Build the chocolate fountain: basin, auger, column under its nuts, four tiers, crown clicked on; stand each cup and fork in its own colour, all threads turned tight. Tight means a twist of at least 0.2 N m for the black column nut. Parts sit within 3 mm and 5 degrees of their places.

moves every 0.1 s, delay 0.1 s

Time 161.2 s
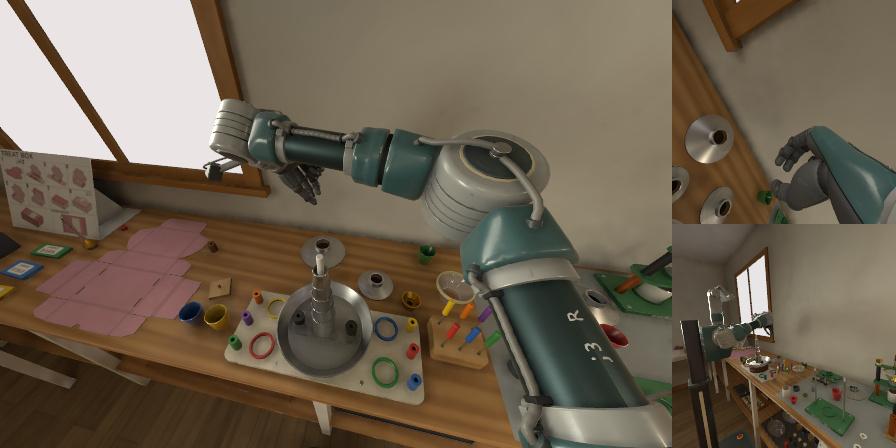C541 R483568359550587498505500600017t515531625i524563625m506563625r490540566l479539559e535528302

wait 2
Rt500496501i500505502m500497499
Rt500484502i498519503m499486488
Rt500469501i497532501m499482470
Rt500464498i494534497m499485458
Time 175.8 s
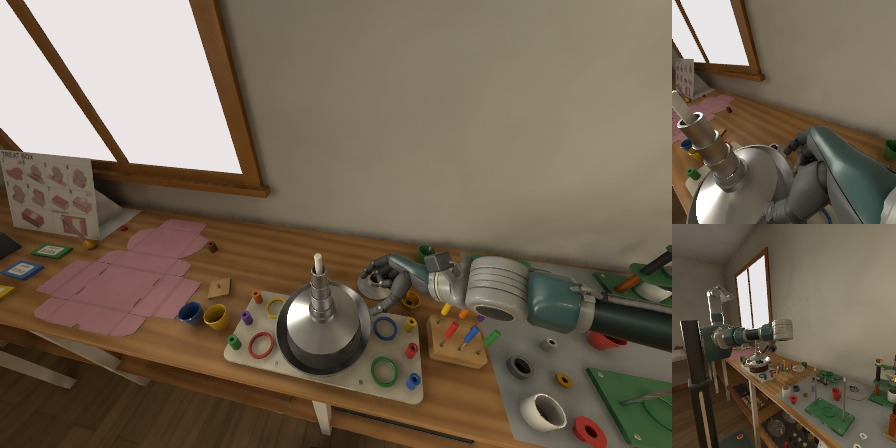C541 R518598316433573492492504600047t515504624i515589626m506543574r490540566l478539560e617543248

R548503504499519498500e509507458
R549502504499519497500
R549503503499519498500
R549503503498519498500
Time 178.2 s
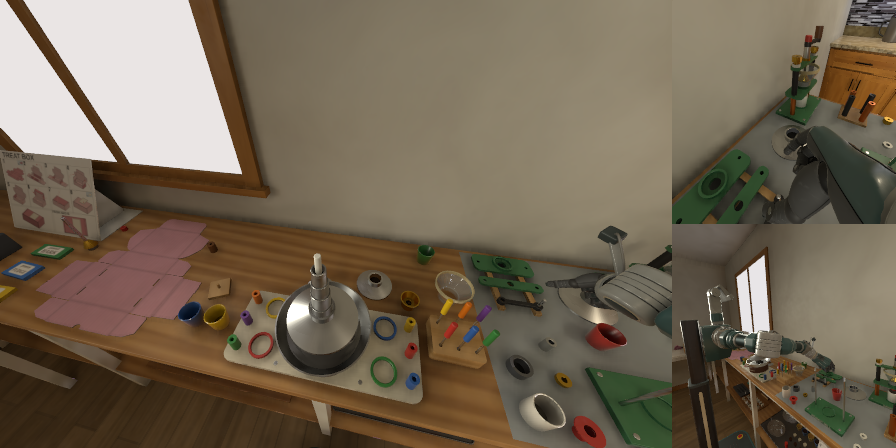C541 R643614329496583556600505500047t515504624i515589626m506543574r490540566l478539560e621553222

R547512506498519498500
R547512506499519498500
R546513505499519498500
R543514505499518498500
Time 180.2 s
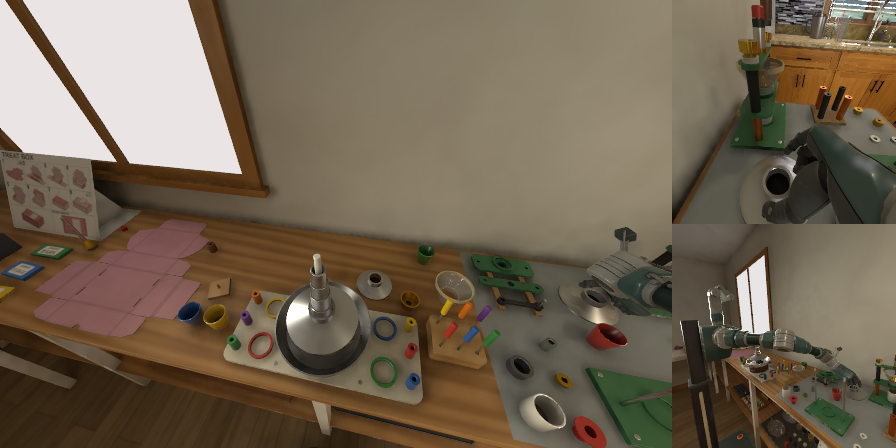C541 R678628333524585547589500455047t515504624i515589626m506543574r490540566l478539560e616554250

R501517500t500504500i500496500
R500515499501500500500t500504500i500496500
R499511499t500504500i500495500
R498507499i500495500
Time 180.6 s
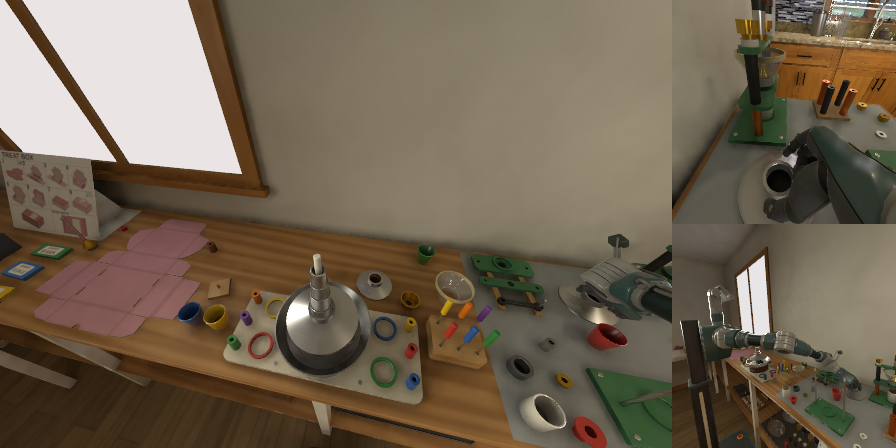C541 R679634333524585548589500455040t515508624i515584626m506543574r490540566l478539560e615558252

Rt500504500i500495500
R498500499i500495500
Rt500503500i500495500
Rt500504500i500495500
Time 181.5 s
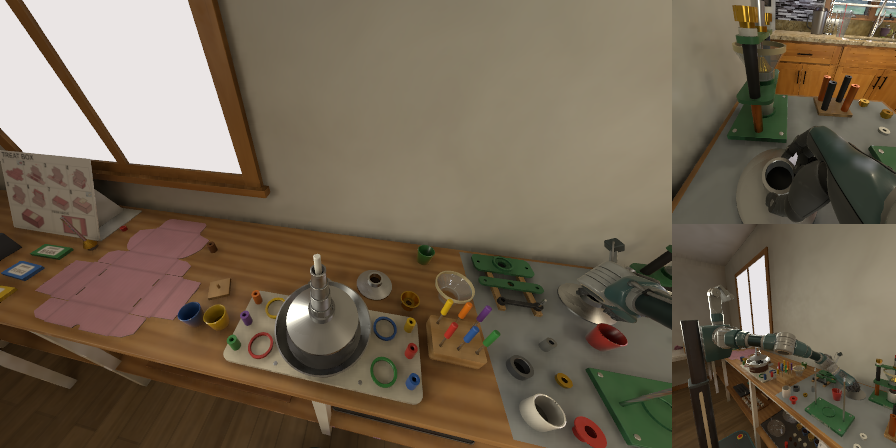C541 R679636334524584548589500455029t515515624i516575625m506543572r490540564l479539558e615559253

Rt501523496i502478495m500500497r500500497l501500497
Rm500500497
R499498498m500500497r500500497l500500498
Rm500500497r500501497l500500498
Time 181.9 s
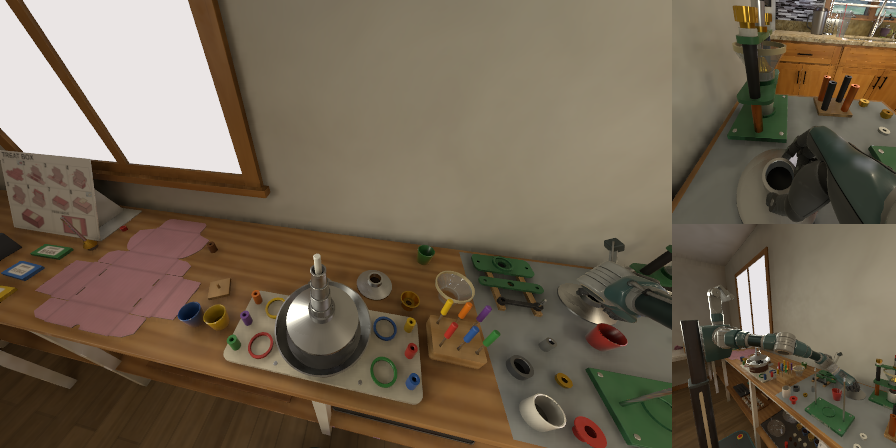C541 R679636334524584548589500455029t515515624i515574625m506544569r490540561l479539555e615559253

hold
Rm500500497r500501498l500501498
hold
R498492499
R496481499500499500500m500501498r500501499l500501499
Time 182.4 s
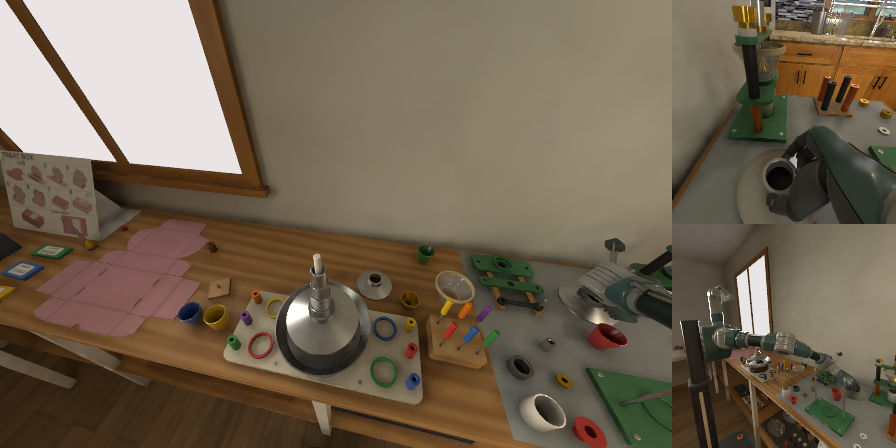C541 R679636333524584548589500455029t515515624i515574625m506544565r490541558l479540552e615559253

R487471499500495500500
R474466499500490500500
R464463498500486500500t502523496r499501499l500501499
R459463497500483500500e508483466
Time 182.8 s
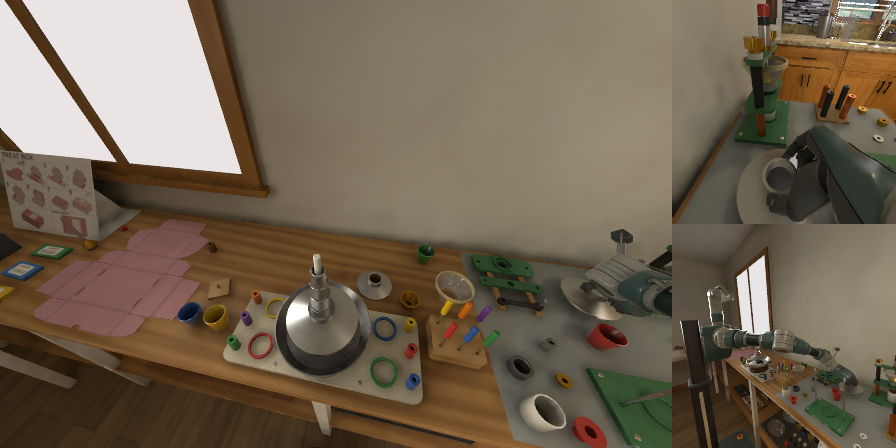C541 R674627333521585549592500461029t515515624i515574625m506545563r490542557l478541551e617554245

R456465495500482500500e506485465
R455468494500482500500
R454470492500481500500
R454469492500481500500
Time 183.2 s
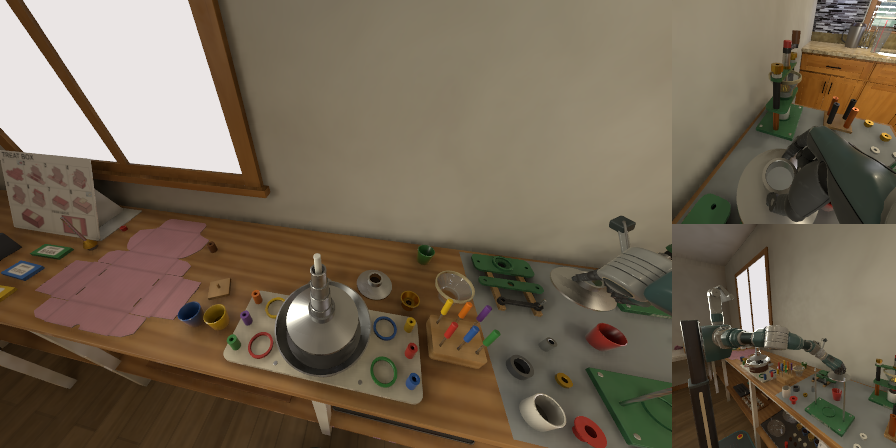C541 R656613332508585552599500484029t515515624i515574625m506545563r490542556l478542551e621548231

R453470491500481500500
R453471492500481500500
R452472492500480500500
R452473493500480500500
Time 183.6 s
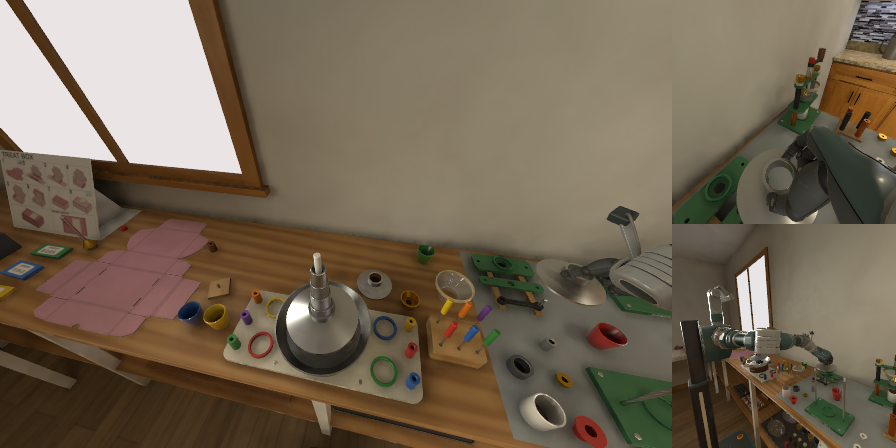C541 R637601329494585553599500511029t515515624i515574625m506545563r490542556l478542551e621549218

R452474493500480501500
R452474493500481501500
R452475493500481500500
R452476494500480500500
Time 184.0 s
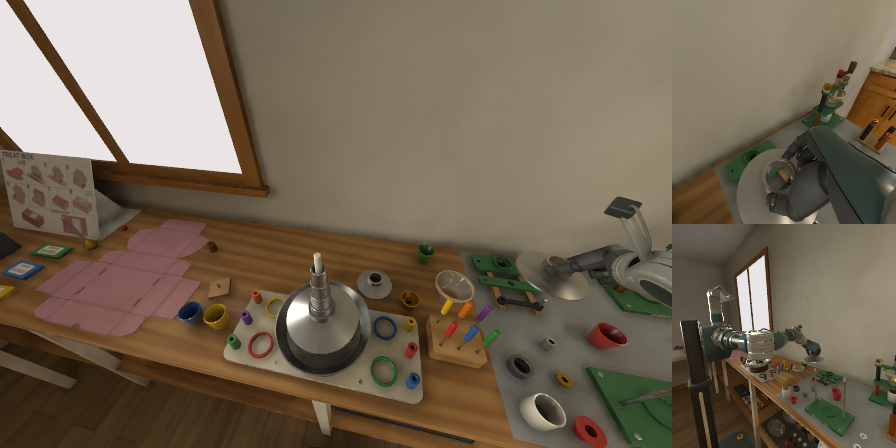C541 R617590326480585549593500538029t515515624i515574625m506545563r490542556l478542551e621550211

R452477494500480500500
R452478494500480501500
R451478494500481501500
R451478494500481500500
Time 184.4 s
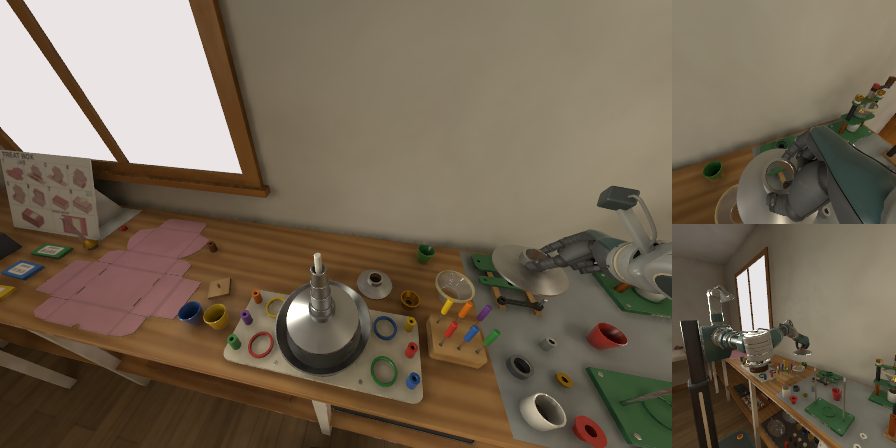C541 R597581323467585541579500562029t515515624i515574625m506545563r490542556l478542551e621550209

R452479494500480500500e499492505
R452480494500480500500e500489507
R451480494501480500500
R451481494500481500500
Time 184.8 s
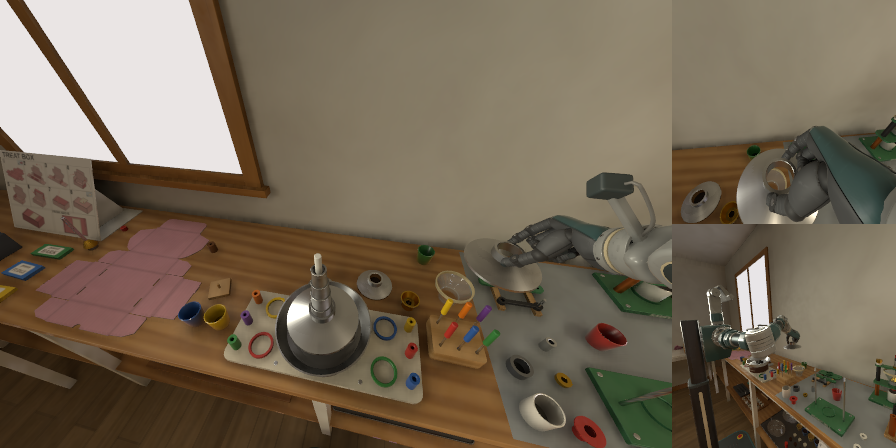C541 R577573321457585531558500581029t515515624i515574625m506545563r490542556l478542551e621547213

R451482495500481501500
R451482495500481501500
R451482495500480500500
R451482494500480500500
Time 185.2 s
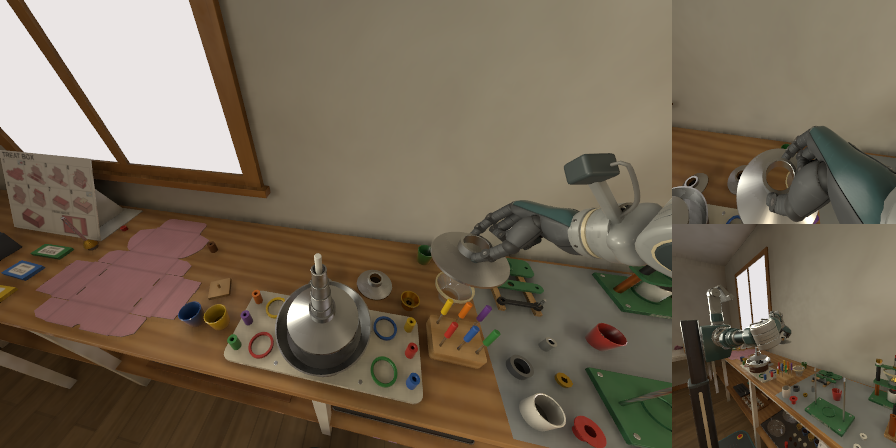C541 R557565318450585518534500594029t515515624i515574625m506545563r490542556l478542551e621541220

R451482495500481500500e495480525
R451483495500481500500e493479527
R451484495500481500500e492480528
R451484494500480501500e490482530
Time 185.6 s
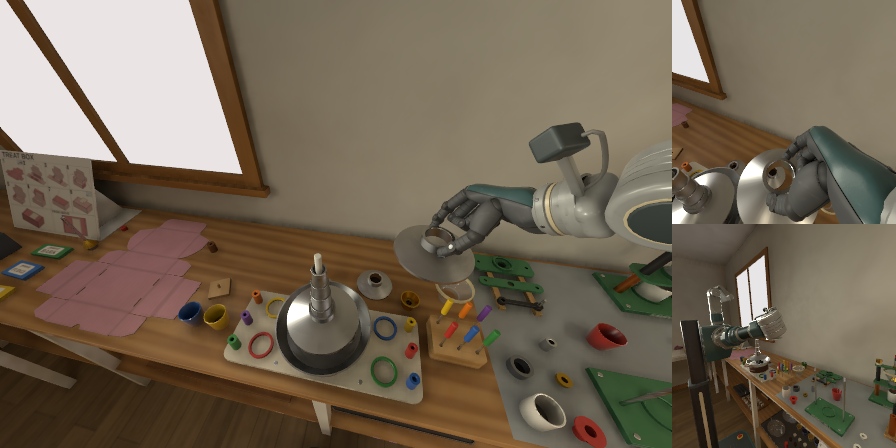C541 R537558316448585503507500600029t515515624i515574625m506545563r490542556l478542551e619533231

R451484494500480501500e488483532
R450484495500481500500e485483535
R450486495501481500500e482485537
R450487495500481500500e481487537
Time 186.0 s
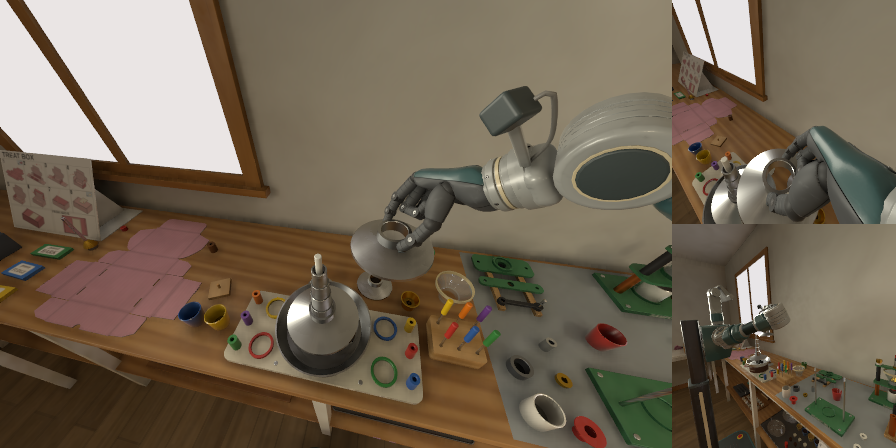C541 R517552313448585488479501598029t515515624i515574625m506545563r490542556l478542551e613524246

R450488495500481501500e478490538
R450490495500481501500e474492540
R458497495500484501500
R473509496500490500500
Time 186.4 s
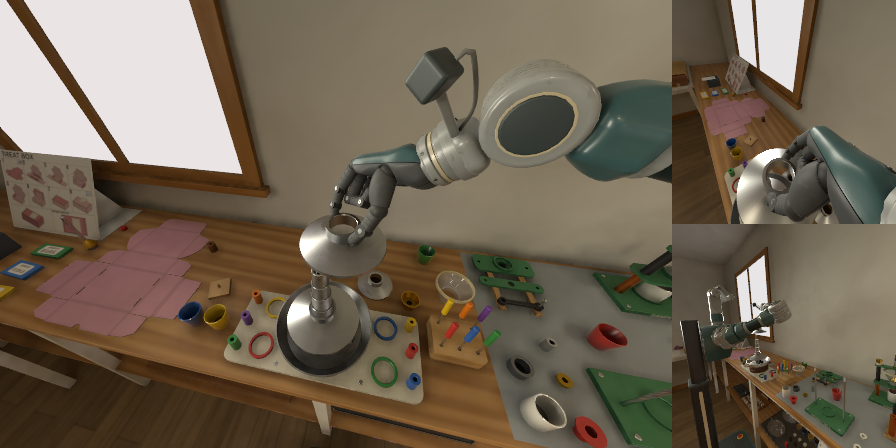C541 R497547311453585475453500588029t515515624i515574625m506545563r490542556l478542551e603519262

R488514498500496500500
R497509498
hold
R498500499
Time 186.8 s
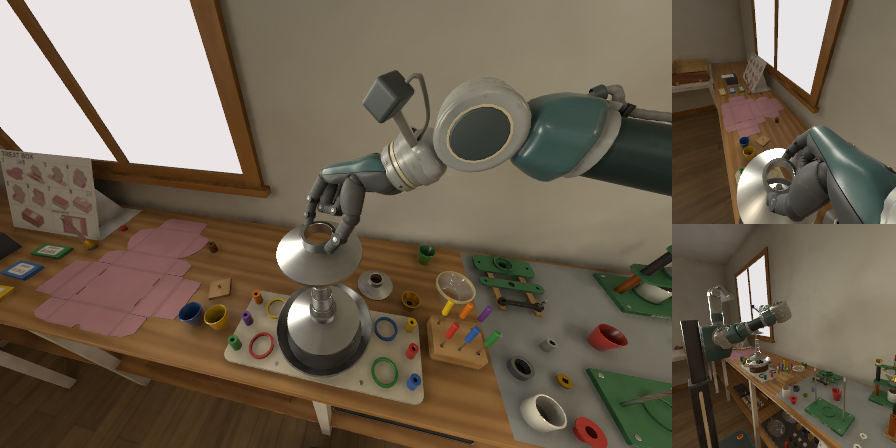C541 R491551310456585470445501584029t515515624i515574625m506545563r490542556l478542551e600520268

hold
R497505501
R497514501
R497527501499499500500
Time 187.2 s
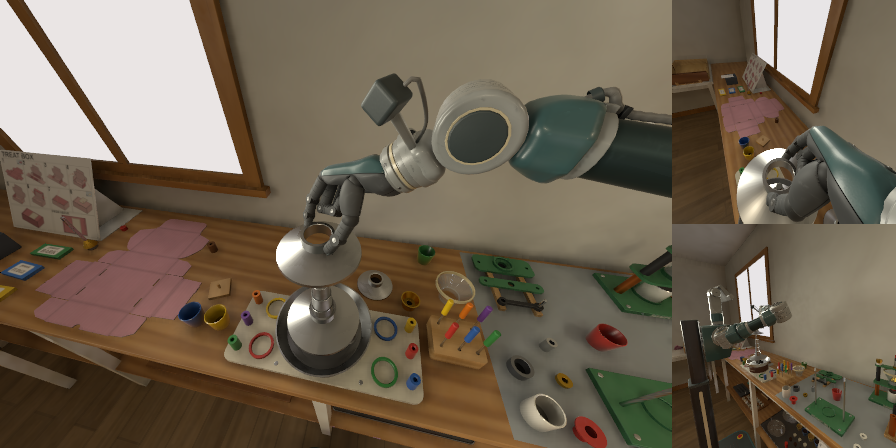C541 R490552310456585471445500584029t515515624i515574625m506545563r490542556l478542551e600520268

R498538501e502513505
R499545501
R499546499
R499545498
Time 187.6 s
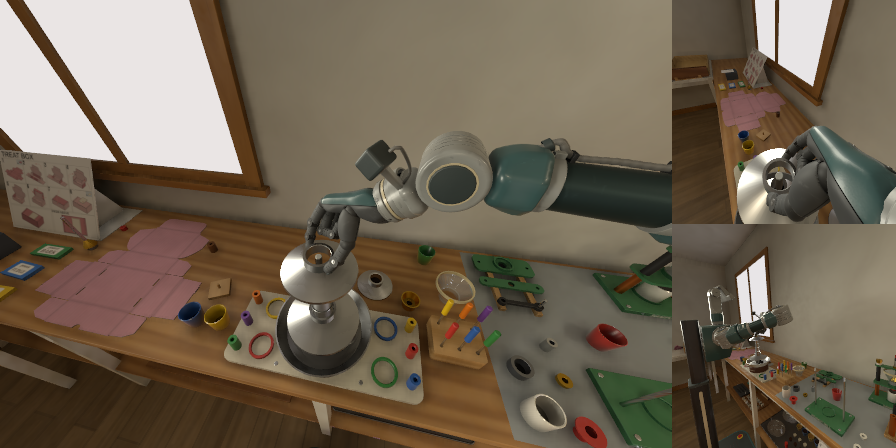C541 R490566311456584469444501583029t515515624i515574625m506545563r490542556l478542551e600525270

R498542499e500513506
R498535499e498510506
R498527499
R499521499
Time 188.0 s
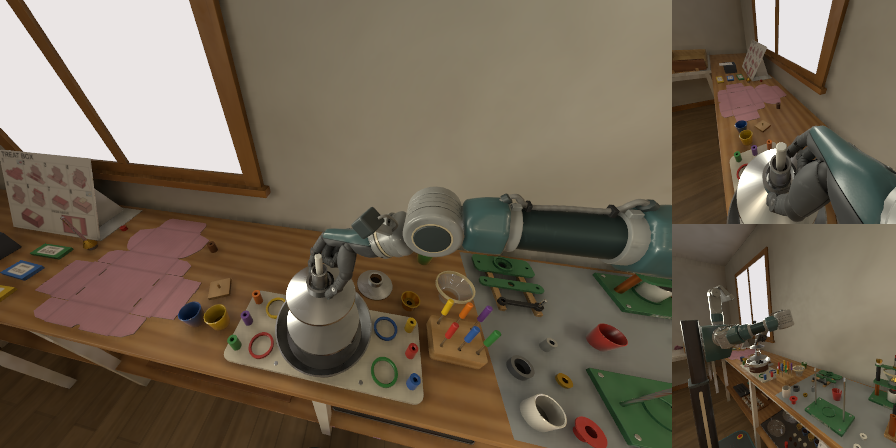C541 R490583311456584469445501583029t515515624i515574625m506545563r490542556l478542551e600531273

R499519499
R499518499
R499518499
R499514500
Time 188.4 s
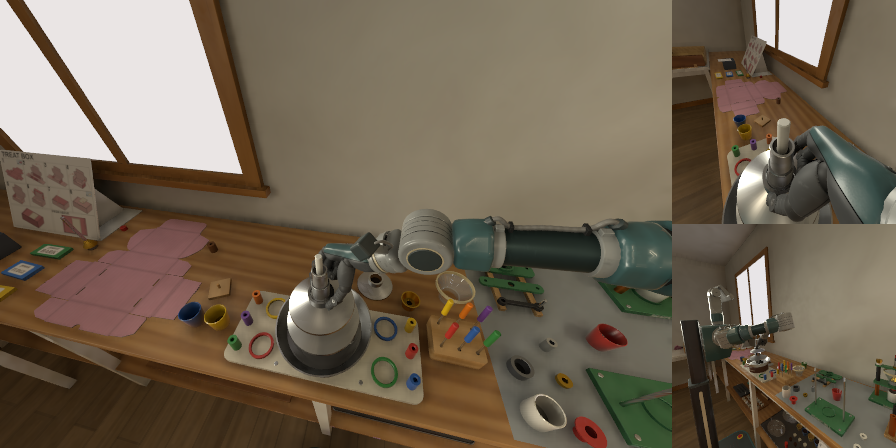C541 R490592311456585470445501583029t515515624i515574625m506545563r490542556l478542551e600535275

R499507500
hold
hold
R498500499
Rt501517497i502484497r500501500
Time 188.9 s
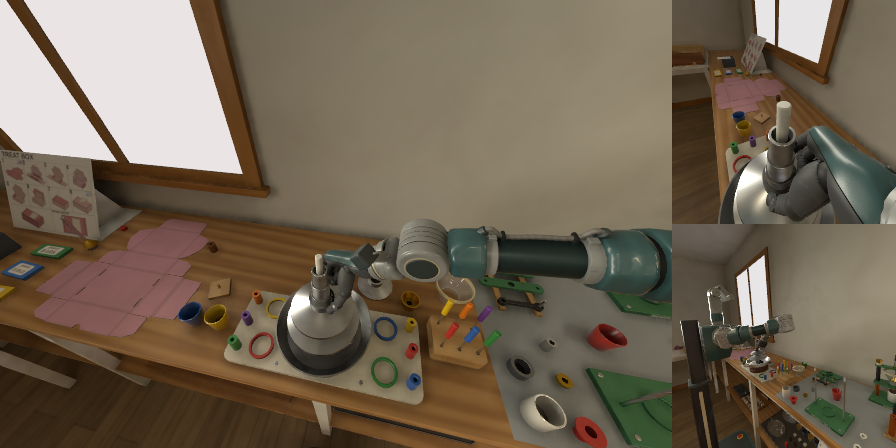C541 R490596311456585470445501583029t515515624i515574625m506545563r490542556l478542551e600537276

Rt501506499i501494499r500501500
Rt500499500i500501500r500499500
Rt500499500i500501500r500499500
Rt500498500i500502500
Rt500498500i500502500
Rt500495500i500506500m500500502r500500501l500499501
Rt500494500i500509500m500499506r500498503
Rt500496500r500499506l500499504
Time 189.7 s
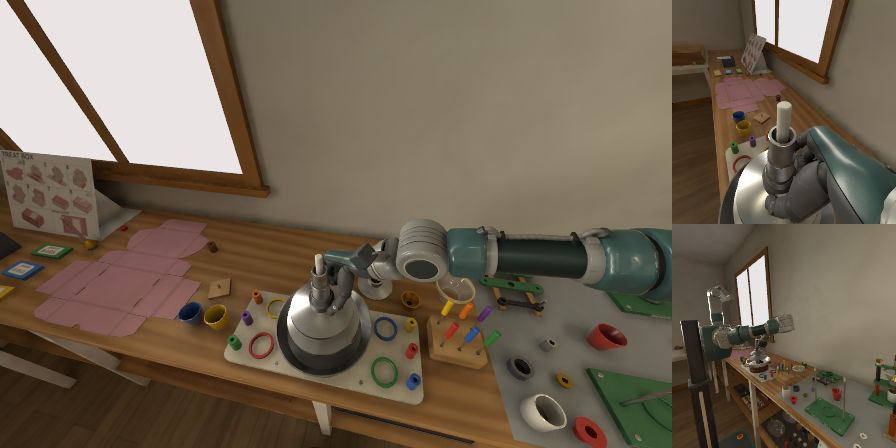C541 R490596311456585470445501583036t515511624i515579625m506545563r490542556l478542551e600537276

Rm500500506r500499504l501499503
R500499499m500500506r500500503l501499506
R504491502r500500502l501499504
R508482506m500500503r500500502l501499504
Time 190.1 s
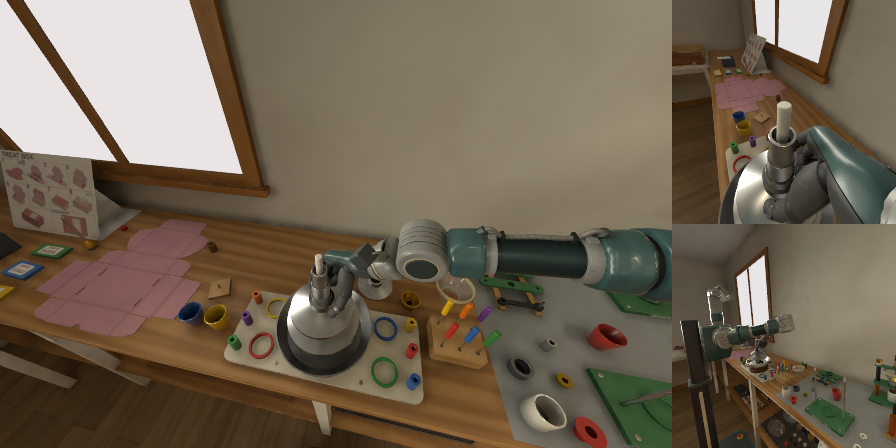C541 R490596311456585470445501583043t515507624i515586625m506544571r490540561l478540555e600537276

R513478511r500500502l500500502
R517482515499499501500r500500502
R523501523498497502500r500500502l500500501
R526522530497494503500r500500502
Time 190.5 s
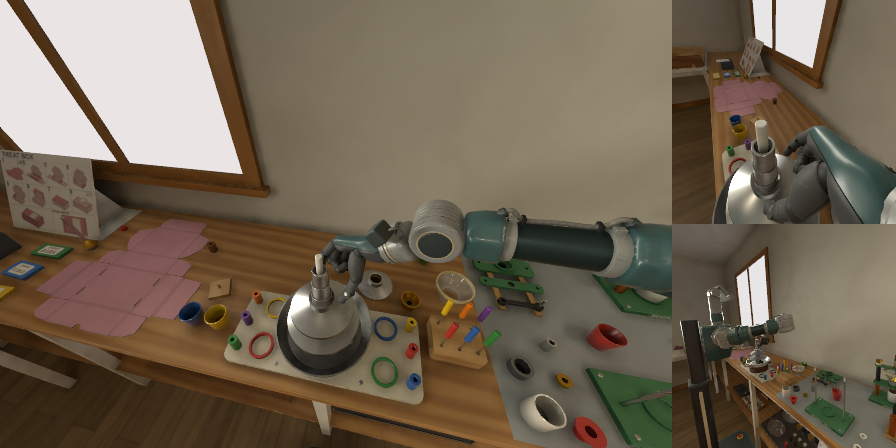C541 R496588315456584469444501583043t515507624i515586625m506544574r490540564l478539559e603537272

R528535534497493504500e502541503
R528537534497493504500
R528536533497493504500
R528536533497493504500
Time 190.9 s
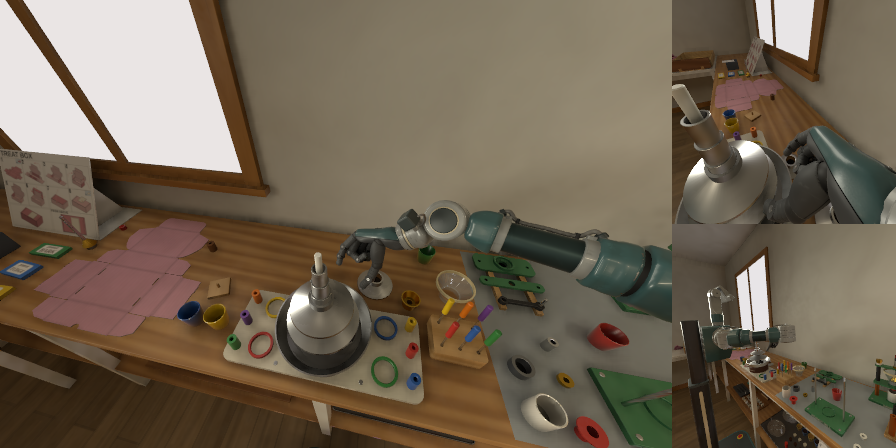C541 R507598328454580461437502578043t515507624i515586625m506544574r490540566l479539560e604551272

R529537534497493504500
R528536535498493504500e478530518
R528535535498493504500e472526522
R526535532498494503500e467523525
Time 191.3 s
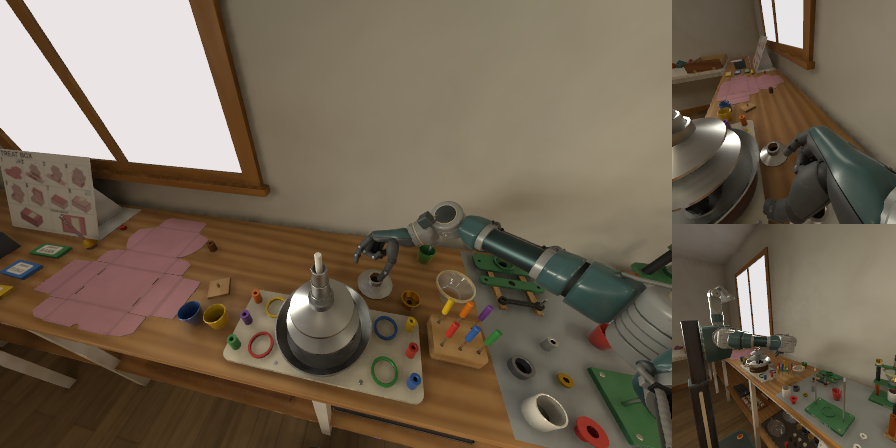C541 R519613342454575452429501571043t515507624i515586625m506544574r490540566l479539560e598566278

R518534521498496502500
R508528510
R502517502
hold
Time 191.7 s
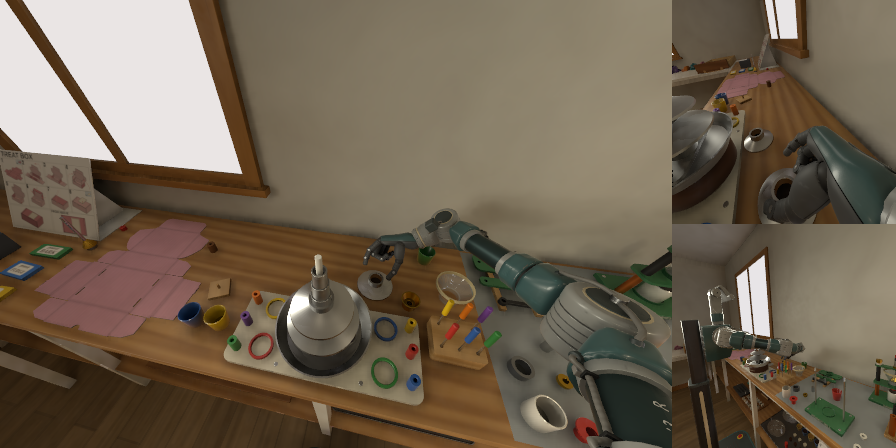C541 R527627351454571447425500566043t515507624i515586625m506544574r490540566l479539560e587575284

hold
hold
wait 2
R500500500
hold
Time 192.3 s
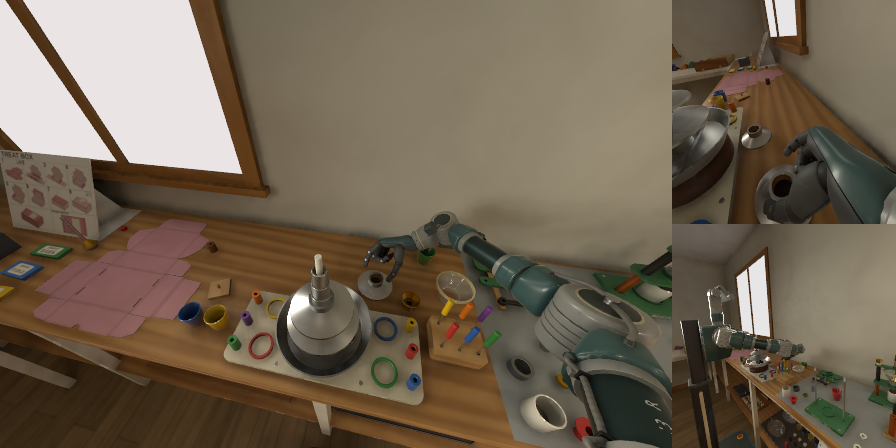C541 R527629351454572448425500566043t515507624i515586625m506544574r490540566l479539560e587576285

hold
hold
R498508498t500504500i500495500
R498515497499499500500
R498519498t500504500i500495500
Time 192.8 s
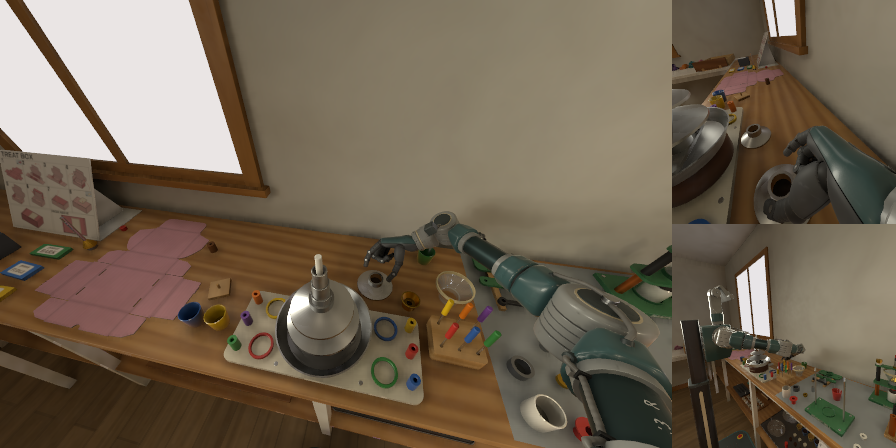C541 R527630352454572448425500566042t515508624i515585625m506544574r490540566l479539560e586577285

R499516499500500500500t500504500i500495500
R499512499t500504500i500495500
R499507499i500495500
Rt500504500i500495500
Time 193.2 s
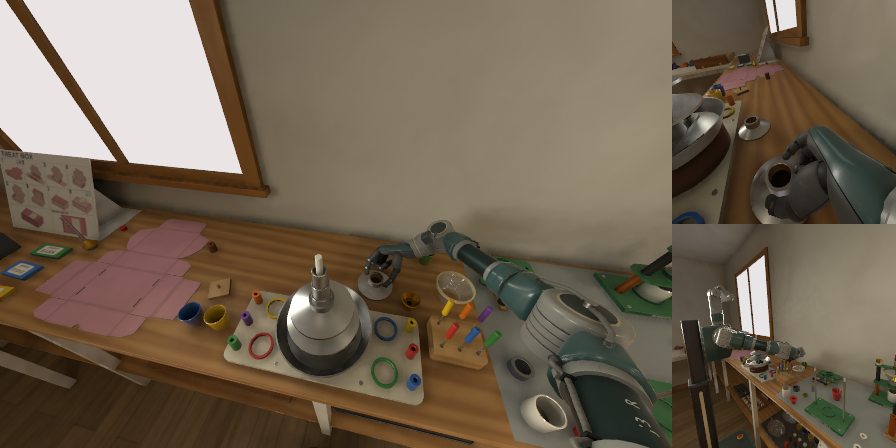C541 R527637351454571447425500566033t515513624i515578625m506544574r490540566l479539560e584581285

R499501499t500504500i500495500
R499500499t500504500i500495500
Rt500504500i500500501
Rt500504499i500495499
Rt501512498i502487497m500500497r500500497l500500498
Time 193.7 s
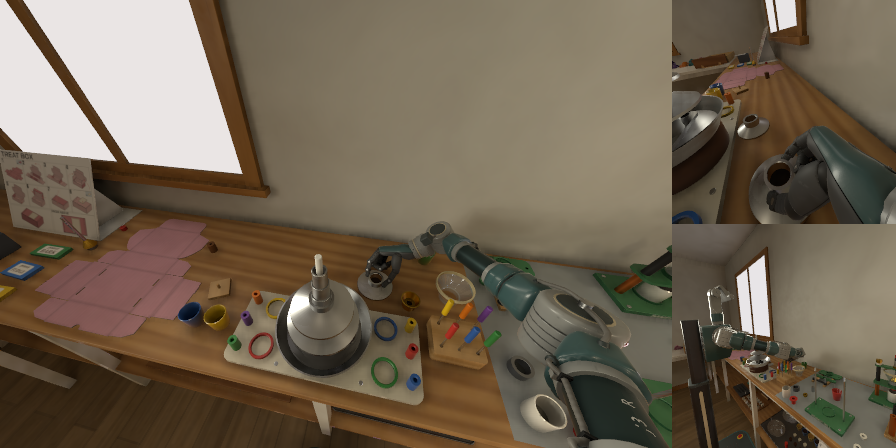C541 R527638351454571447425500566027t515517625i515574626m506544574r490540566l479539560e583581286

Rt502519496i503479494l501500497
Rt502521496i503479495m500500497r500500497
R499497499t501522495i502479494m500500497r500500497l501501497
R499487498m500500497r500500497
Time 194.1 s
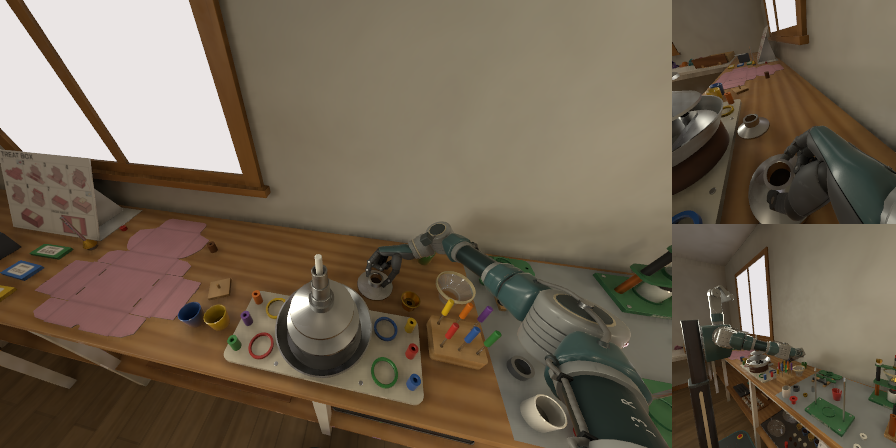C541 R527638351454571447425500566025t515518624i516572625m506544571r490540563l479539557e583581286

R498475497m500500497r500500497l500500498e510485499
R493462493500498500500m500500497r500500497l500500498
R488453488500497500500
R486449484500496500500t503522496m500500497r500501497l500501498
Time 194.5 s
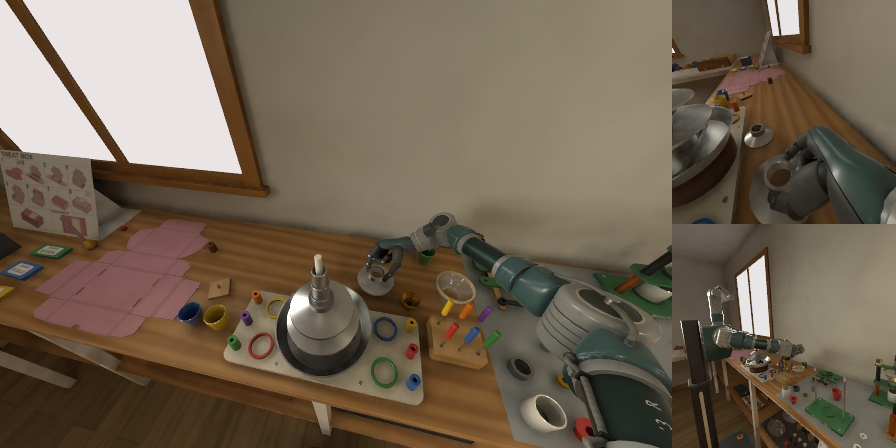C541 R526627349455571446424500565024t514518624i515572625m506544567r490540559l479540554e587576285

R486447483500496500500e514475495
R485447484500495500500e510473497
R485447484500495500500t502522495m500501498r500501499l500501499e507474499
R485448484500496500500e505477500
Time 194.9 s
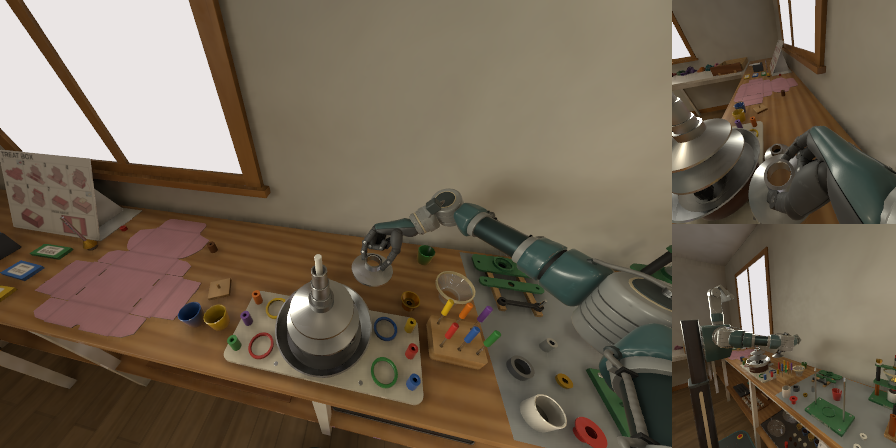C541 R520606343458572444420500560024t515518624i515572625m506544564r490541557l478541552e593566282

R485447483500496500500e505477498
R485447483500496500500r499501499l500501499e503477499
R485447483500496500500e500477502
R484449483499496500500e498477502
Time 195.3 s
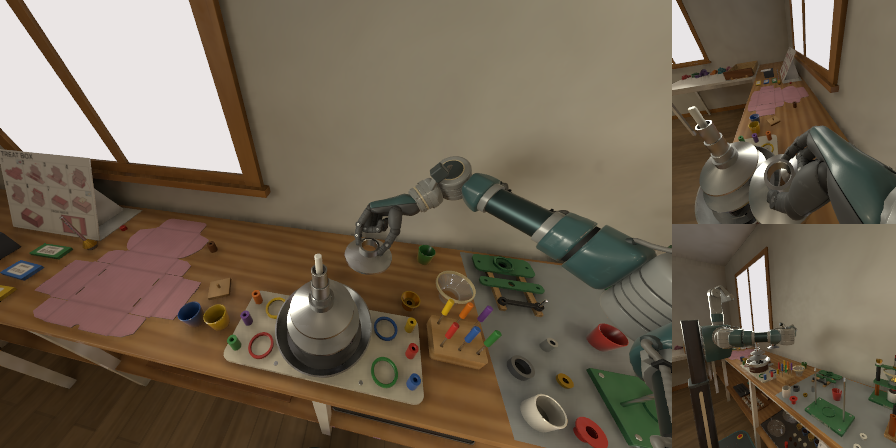C541 R515584336462572442417500555025t515518624i515572625m506545563r490542556l478542551e596555282

R482450481499495500500e496477503
R480451479500495501500e496478502
R477453477500496500500e496479501
R473458473500496500500e495481502
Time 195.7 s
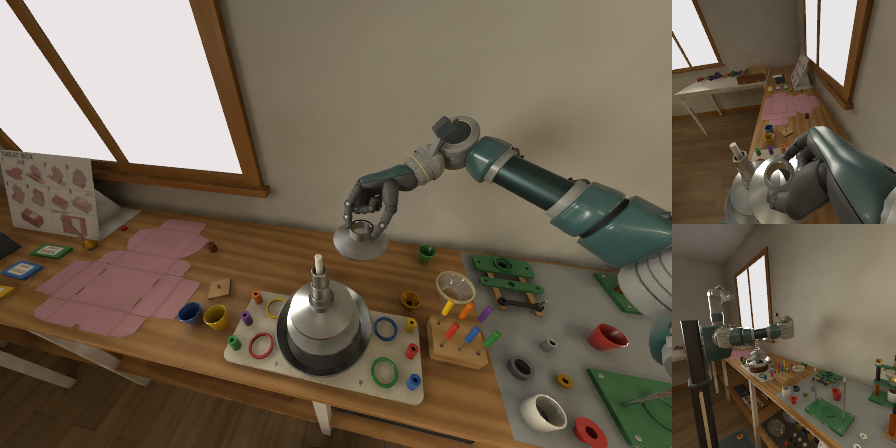C541 R508564328465572439413500550025t515518624i515572625m506545563r490542556l478542551e595546282

R469465469500496500500e494481502
R465473466500497500500e494487503
R465480467499497500500e492496506
R474495475e495507506
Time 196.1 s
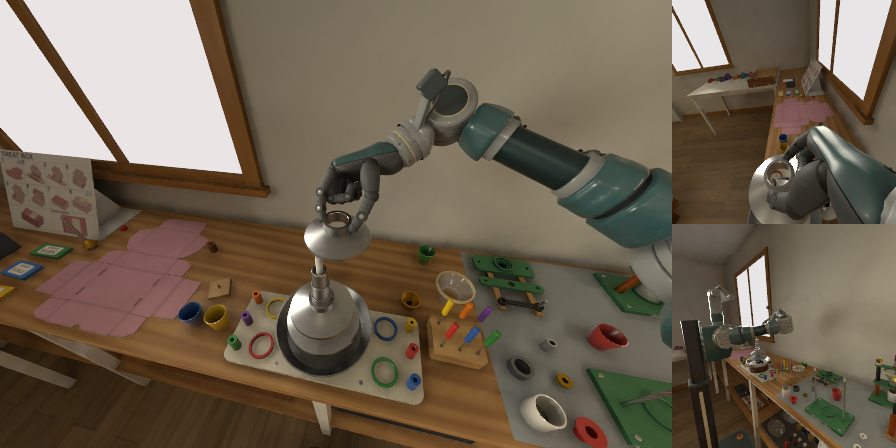C541 R496550316469572438411501546025t515518624i515572625m506545563r490542556l478542551e593538283

R485510486500499501500e499511503
R495511495
hold
hold
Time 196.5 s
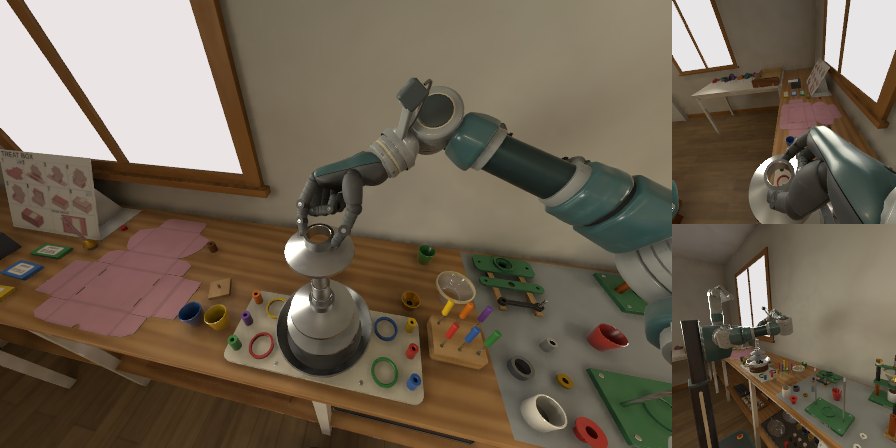C541 R490552311469572437410500544025t515518624i515572625m506545563r490542556l478542551e591540285

R498500499
R498500499
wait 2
R498500499
Rt500522495r500501500
hold
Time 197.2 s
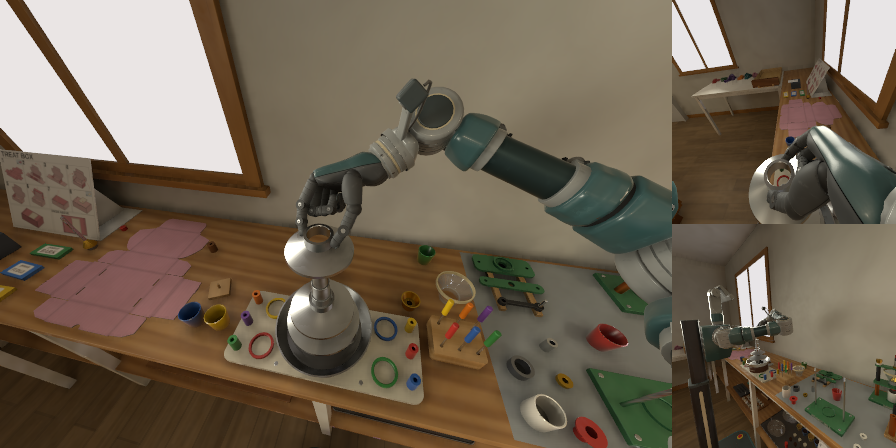C541 R490552311469572437410500544025t515518624i515572625m506545563r490542556l478542551e591540285

hold
R498510499500500499500
R498522499500500498500
R498535499
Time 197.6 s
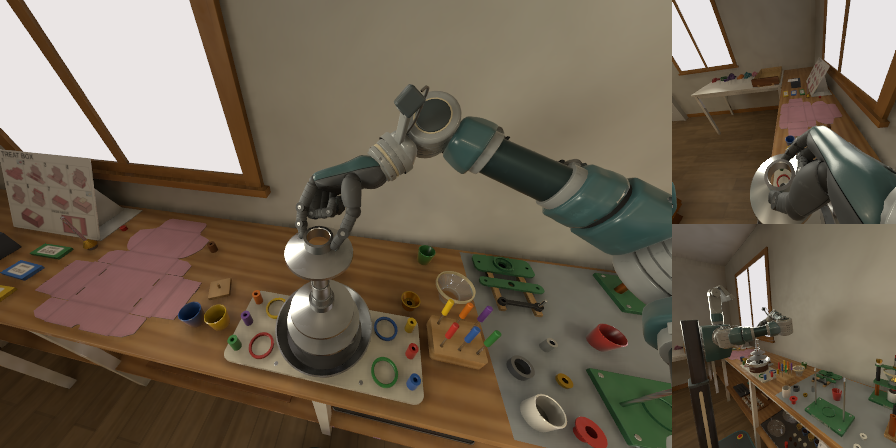C541 R490555311470572437410501544025t513518624i515572625m506545563r490543556l478542551e591541285

R498541499t503522495e504520499
R499542499e503519499
R499538499e502517499
R499530499
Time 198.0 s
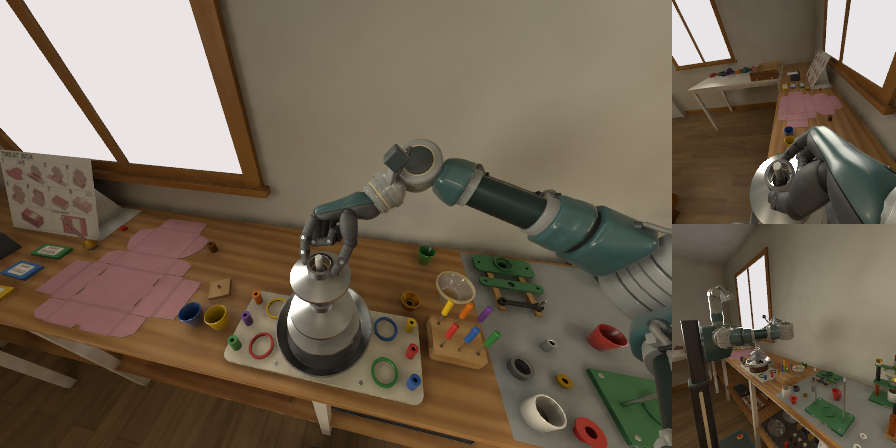C541 R490572310471572437410502544025t514518624i515572625m506545563r490543556l478542551e593548285

R499523499
R498518499
R498519499
R499519499
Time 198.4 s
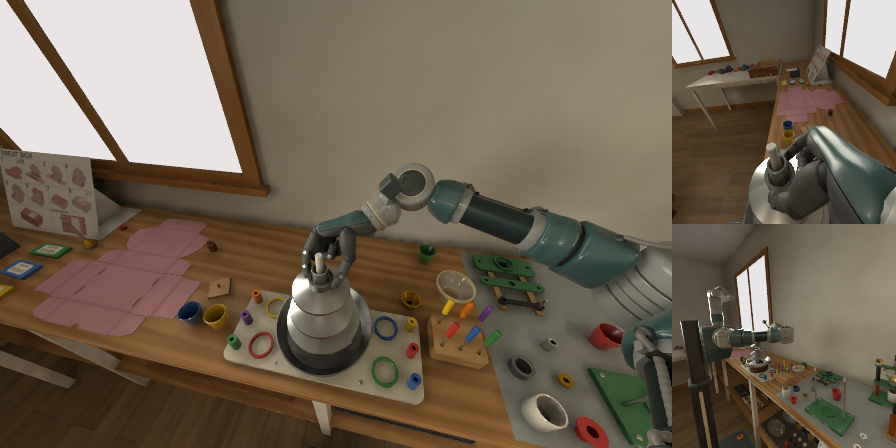C541 R490580311470572437410502544025t514519624i515572625m506545563r490543556l478542551e593553284

R500517499
R499511499
hold
hold
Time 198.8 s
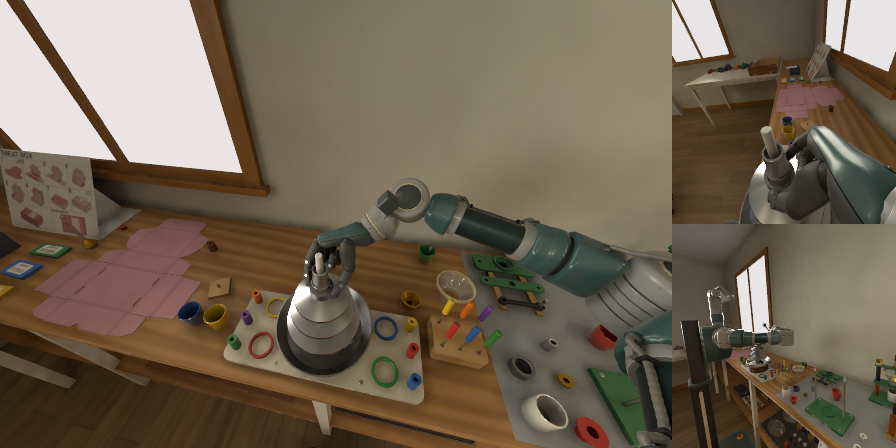C541 R490586311470572437410502544025t515519624i515572625m506545563r490543556l478542551e593557284

Rt502516497i502484497
Rt501506499i501494499
Rt500499500i500501500
Ri500501500
Rt500498500i500501500
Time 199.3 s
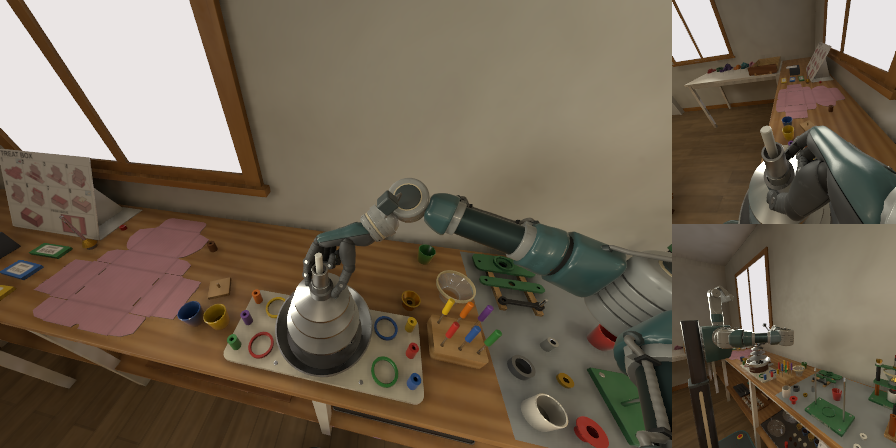C541 R490586311470572437410502544028t515517624i515574625m506545563r490543556l478542551e593557284

Rt500498500i500502500
Rt500495500i500506500m500500502r500499501l500499501
Rt500493500i500509500m500499506r500499502l501498504
Rt500495500i500507500r500498506l500499503
Rt500498500m500500506r500499504l501498505
